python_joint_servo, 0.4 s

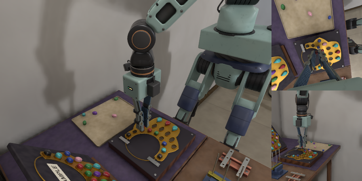R joints -27 58 -45 105 59 44 39, 507 -59 80, 0 0 -100, -100 0 0, 12. Torso joints 352. Base. Camera 843 246 494, -60 -59 -54, -69 72 -3
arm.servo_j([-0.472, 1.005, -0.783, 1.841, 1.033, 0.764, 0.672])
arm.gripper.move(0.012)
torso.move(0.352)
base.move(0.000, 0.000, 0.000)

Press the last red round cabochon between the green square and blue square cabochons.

arm.servo_j([-0.596, 0.987, -0.756, 1.933, 1.086, 0.704, 0.718])
arm.gripper.move(0.008)
torso.move(0.353)
